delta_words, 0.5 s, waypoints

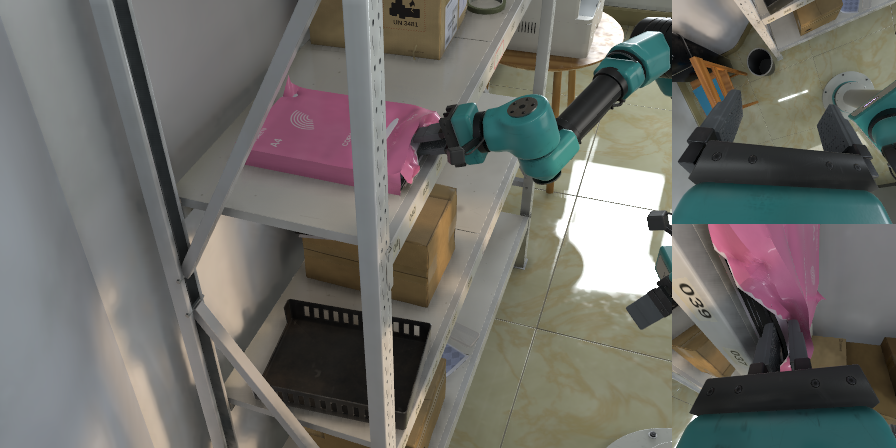R 104 793 1175, -87 34 36, -31 -94 13, 14. L 424 878 838, -46 85 26, 76 22 61, 94. Camera 2133, -4 64 77, 100 7 0

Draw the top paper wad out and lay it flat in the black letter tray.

R down 7 away 1 tipnear 10 tipright 25 open 2 L right 0
